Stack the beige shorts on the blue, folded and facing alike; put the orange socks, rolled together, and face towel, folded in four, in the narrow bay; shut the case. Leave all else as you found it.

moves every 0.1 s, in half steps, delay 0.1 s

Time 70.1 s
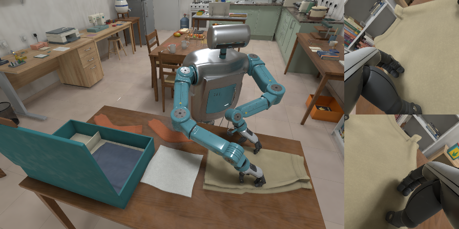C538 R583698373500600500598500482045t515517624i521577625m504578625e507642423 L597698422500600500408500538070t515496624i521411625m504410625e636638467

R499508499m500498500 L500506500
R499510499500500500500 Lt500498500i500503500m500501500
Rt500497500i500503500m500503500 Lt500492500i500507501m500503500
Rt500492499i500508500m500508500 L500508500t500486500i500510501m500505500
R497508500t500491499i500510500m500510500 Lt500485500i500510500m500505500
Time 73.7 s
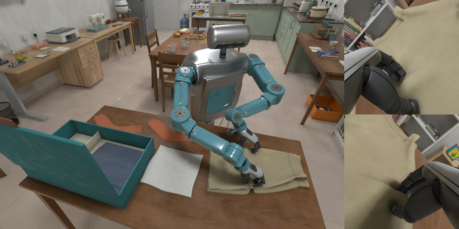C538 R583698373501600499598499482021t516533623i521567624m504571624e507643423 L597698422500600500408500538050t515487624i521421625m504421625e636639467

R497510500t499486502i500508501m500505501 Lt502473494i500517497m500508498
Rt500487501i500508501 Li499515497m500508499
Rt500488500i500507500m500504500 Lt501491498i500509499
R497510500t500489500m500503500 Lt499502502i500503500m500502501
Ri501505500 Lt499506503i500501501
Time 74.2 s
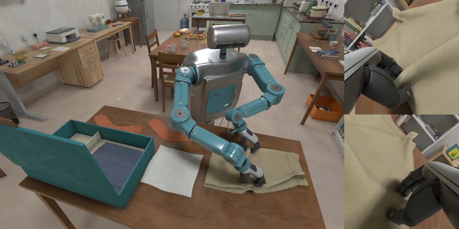C538 R583698373501600499598499482040t515520624i521575625m504575625e507643423 L598698422500600500408500538014t517462620i521435623m504430623e636639467

Rt500500501i500501500m500501500 L497508500t499505502i500500501
Rt501512499i500494500m500497500 Lt499507502i500497501m500499501
Rt502524496i500486498m500493499 Lt499511502i500494501m500497501
R499508499t503532491i500481496m500490498 Lt499512502i500492501m500496501
Rt502523493m500491498 L500508500t500511501i500492501m500496501
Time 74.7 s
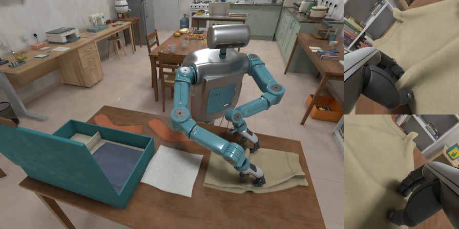C538 R583698373501600499598499482032t516525623i521571625m504574625e507642423 L598698422500600500408500538023t515470623i521434624m504430624e636639467

R499508499t500507498i500494499m500494499 L500508500t500509501i500492501m500496501
Rt499497502i500499501m500497501 Lt500508500i501493501
Rt498494503i500501501m500499501 L500508500i501493501m500497501
R499508499t498494503 Lt501505500
R499510499t499495502i500502501m500499501 Lt501503501m500498501
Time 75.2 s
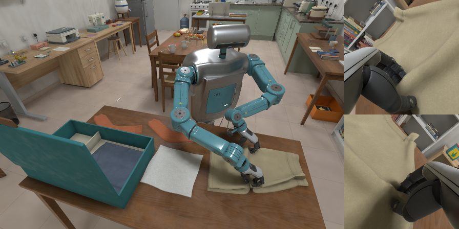C538 R583698373501600499598499482012t517538621i521562623m504567624e507643423 L597698422500600500408500538039t515481624i521428625m504427625e636639467

Lt500496501i500500501m500502501
Rt499494502i500504502m500501501 Lt501490499i500505500m500502500
Rt499490502i500507502m500503501 L501508499t502477495i499513497m500507498
Rt499488502i500508502m500504501 Lt502470491i499519495m500511497
R497512500t499489501i500508501m500504501 Lt501480494i500514496
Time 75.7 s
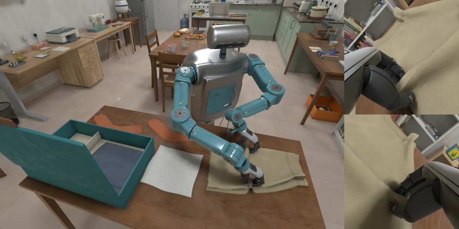C538 R583698373501600499598499482019t516532623i521564625m504567625e507643423 L597698422500600500408500538020t516468622i521435624m504431624e636639467

Rt499490501i500508501m500504501 Lt500494499i500506499m500504500
R497510500t500491501i500508501 L499506501t500502501i500502500m500501501
Rt500492501m499503500 Lt499504502i500501501
Rt500493501i501506500 L499508501t499505502i500500501m500501501
Lt499504502
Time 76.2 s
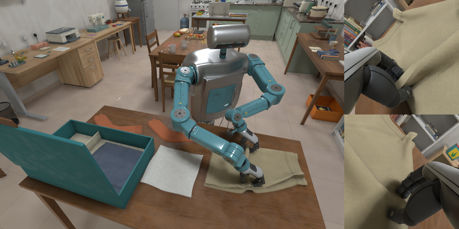C538 R583698373501600499598499482034t515522624i521571625m504571625e507643423 L598698422500600500408500538011t516464622i521439624m504436624e636639467

Rt500502500i500498500m500497500 Lt500503501i500499501m500500501
Rt501509498i500494499 Lt500504501i500497501m500499501
Rt502521495i499486497m501494498 Lt500507501i500494501m500497501
Rt503531490i499481494m501491497 Lt499508501i500493501m500496501
Rt502523492i499485496 L500508500t499507501i500493501m500496501
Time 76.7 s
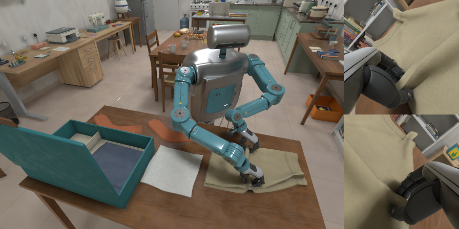C538 R583698373501600499598499482017t516534622i521563623m504567624e507643423 L597698422500600500408500538017t516469623i521438624m504435624e636639467

Rt501512496i500492498m500495499 Lt499506501i501493501m500496501
R499508499t500505499i500496500m500497500 Lt500506501i501493501
Rt499501501i500498501m500498501 L500508500t500505501i501493501m499496501
R499510499t499498501i500500501
Rt499497502 Li500495501
Rt499498501 L501508499t500498501i500501501m500502501
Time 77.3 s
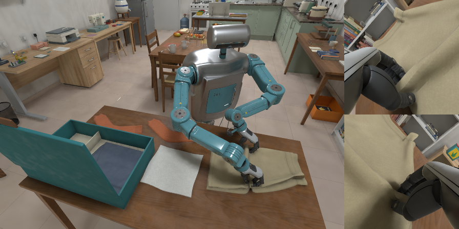C538 R583698373501600499598499482009t516538622i520559624m505564624e507643423 L597698422500600500408500538029t515475624i521432625m504431625e636639467

Rt499496501i501503501m500500501 Lt501491499i500503500m500502500
Rt499493502i501505502m500501501 Lt502479494i499512497m500506498
R497510500t499491502i501506502 L500508500t503471489i499517494m501510496
Rt499495502i500504501 Lt503474489i499517494m501510497
Rt499501500i500499500m500499500 Lt502482492
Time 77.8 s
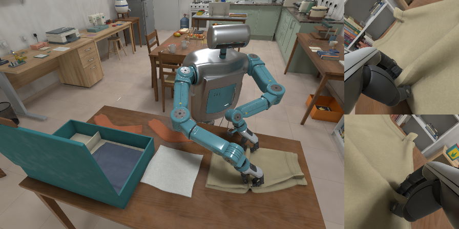C538 R583698373501600499598499482015t516533623i521561625m505565625e507643423 L598698422500600500408500538006t516460621i520439623m504437623e636639467

Rt500507498i500497499m500498499 L499506501t502483493i500513496
Rt500509497i500495498m500497499 L499508501t502484493i500512496
R499510499t500507498i500496499 Lt501487495i500510497m500506499
Lt501490497i500508498m500505499
Rt501511497i500493498m500496499 Lt502484494i500512496m500507498
Rt502520492i499487495m500492498 Lt502483493i499513496m500508498
R497510500t503524489i499484494m500491497 Lt502478490i499516494m500510497
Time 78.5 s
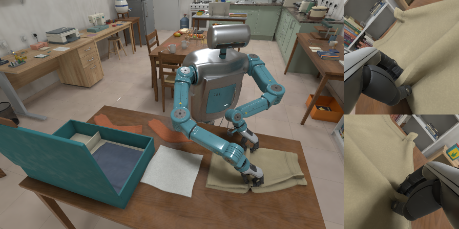C538 R583698373501600499598499482007t516538622i521558624m505563624e507643423 L598698422500600500407500538006t517460622i521440624m505438624e636639467

Rt503524489m500491497 Lt502477489i499517493
Rt503524489i499483493m500492497 Li499517493m500510496
Rm500491497 Lt502476489
Rt503525488i499482493
Li500518493
R497512500t503526488m500491496 L499508501m501511496
R497512500i499482492m500490496
Lt503475488
Rt503527487i498481492m501490496
R497512500
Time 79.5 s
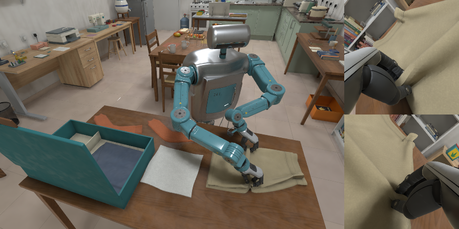C538 R583698373501600499598499482004t517540623i522557625m504559624e507643423 L598698422500600500407500538005t517460622i521441624m505440625e636639467

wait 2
R496506498 L497502500
R496498498501502504500 L496494501501502501500
R494490497501504504500 L496488501
R496484498501504501500 L497482500i499519492m500510496
R496480498500504500500 L499478499500502500500
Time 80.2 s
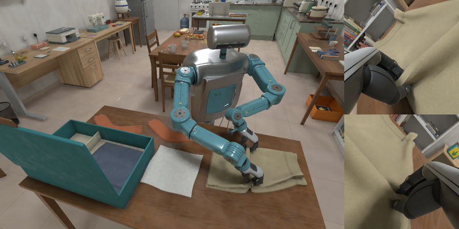C538 R583697373499600500598501481004t516540623i521557625m504559624e507642423 L597697422500600500408500539004t517460622i521441625m505441624e637638467

R499478499500504500500i499480491 L499478499499504501500i498519492
R499474499501504501500m500491496 L499476499t502474488
R499474499500504500500 L500474500500504500500
R499472499500504500500t503528487 L501472499
R499470499500504500500 L500470497500504500500i497519492m500510496
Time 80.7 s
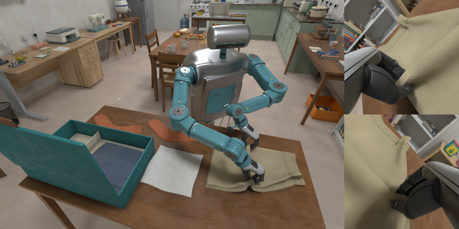C538 R582691373499600501597501477003t516540623i521557625m504558624e505639423 L597691422499600500409499541004t517460623i523441625m505442624e638635467

R499468499500504500500 L499470499500504500500
R499468499500504500500m500490496 L499468499500504500500t502473487i497520492
R497466497 L500466497500504500500e503474497
R497462497500504500500 L500464497500504500500e503464497
R499462499i499479491 L500462497500504500500m501510496e503456497
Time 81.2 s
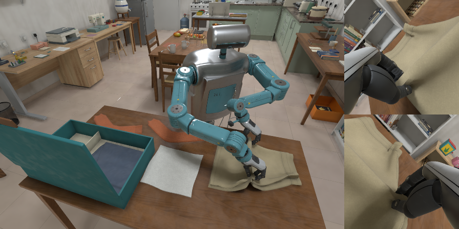C538 R582683373499600500597501474003t516540623i521557625m503558625e504635422 L597682422499600500410500544003t516460623i518441625m504442625e639630466

R499464499500504500500t504529486 L499464499e501464499
R499476499 L500476500
Li502521491
Rm501490495
hold
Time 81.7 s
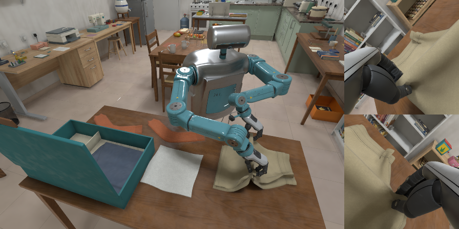C538 R581676372499600501596501472003t515540623i520557625m503558625e503632422 L597675421499600500411500546003t516460623i517441625m505443625e639623466

hold
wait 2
R497478500499502499500 L501478499501502499500e501474501
R496454501 L503456500500502497500e500452503
R493440501497502497500 L506442500497502497500e501448504
R494444505499502496500 L508444500497500497500e503450506
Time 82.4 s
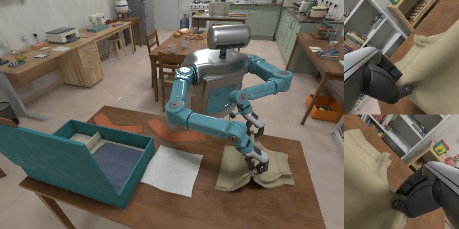C538 R581670372500600500596500471003t515540623i520557625m503558625e502630422 L597670421501600500412501547003t516460623i516442625m505443625e639618466

R494444503499502496500 L510444499499500496500e502446509
R496442501499502496500 L510444499499502496500e500450508
R497440503499504496500 L510442499499502496500e504450513
R499442501499504496500 L513442499499502496500e503446516
R499442501499506496500 L514440498499504496500e506452516
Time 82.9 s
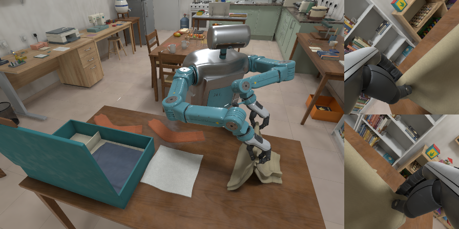C538 R580655373504600498595495468003t515540623i520557625m503558625e500624422 L600655421504600498412504548003t516460623i516442625m505443625e640605468

R500438503499510496500e499484501 L514438498497508497500e509460516
R501436504497512494500e493468504 L516436499496512496500e515462519
R503438506496512496500 L517438498497512494500e512454522
R500436506497512494500 L521436497497512494500e511446527
R501440507497512494500 L523438495497512494500e514444533
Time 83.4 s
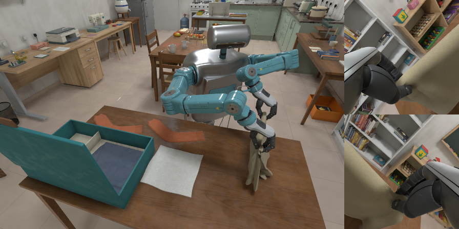C538 R580638374508600496591491460003t515540623i520557625m503558625e498617423 L604639420508600495417509555002t516460623i516442625m505443625e642593473

R502442509497512494500 L524442497496512496500e511446533
R502446509497512494500 L526446496496512496500e512450535
R504452510497516494500 L529452496496514496500e519456536
R505456512497518497500 L531456496496518496500e528470531
R508460515497520497500 L537458493496520496500e538480530
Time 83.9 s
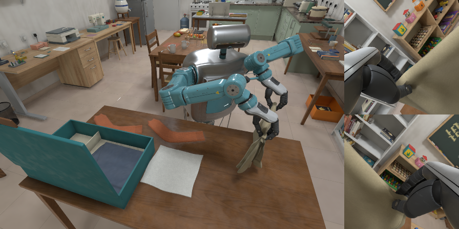C538 R581625376513599492585485449003t515540623i520557625m503558625e497611424 L611625418511599491425514565002t517460623i516441625m505443625e646580481

R512460516497520497500 L540460493496520498500
R513462518497520497500 L541462492496520498500
R516464518496520496500 L543464491497520497500
R516468518496520496500 L543466491496520496500
R515472519497520497500 L543470491494520497500
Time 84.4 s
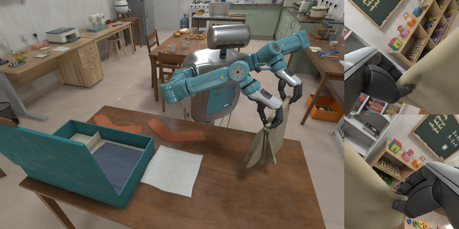C538 R585615380514598487574481435003t514540623i520557625m503558625e499605425 L622615416511598486439518577002t517459623i516441625m505443625e657577488

R516474521497520497500 L541474492494520497500
R516476518497520497500 L540478493497518497500
R516480518497518497500 L536480492497518497500
R515482519496516498500 L534482490497516500500
R515484519497516500500 L534484493497516500500
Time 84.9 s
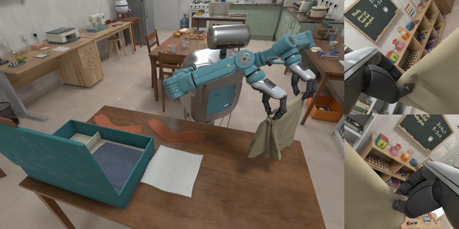C538 R589609385514597482561477424003t513540623i520557625m503558625e502599426 L632609413511597480454522586002t518459623i516441625m505443625e667579494

R516486518499516499500 L534484493497516500500
R516486518499516499500 L531486493497516500500
R516488518497516500500 L530488492497516500500
R517490519497516500500e521476508 L531490493496516498500
R516494518497516500500 L530492494496516498500
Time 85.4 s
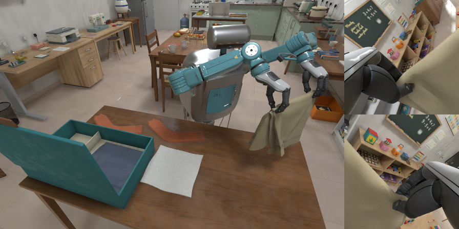C538 R593605390512597478549475416003t513540623i520557625m503558625e508595427 L640605411508597477467524591002t518459623i516441625m505443625e675582498

R511496512499510499500 L519496497
hold
L499500499500500500500
hold
hold
